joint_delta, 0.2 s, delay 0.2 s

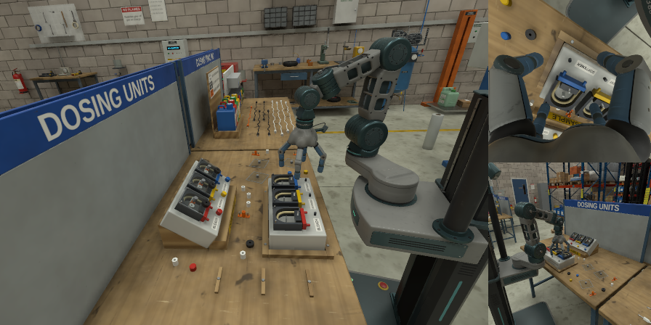R joints 58 -81 -14 136 0 57 -63, 368 -46 153, 2 1 -100, 7 100 2, 124, tips 0 -70 157, 72 0 158, 0 73 158, -72 0 158. Torso joints 579. Base. Camera 318 803 612, 27 -84 -46, -96 -28 -5

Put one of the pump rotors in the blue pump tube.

R662577598433503473401464t500520500i481500500m500481500r519500500 B500500500
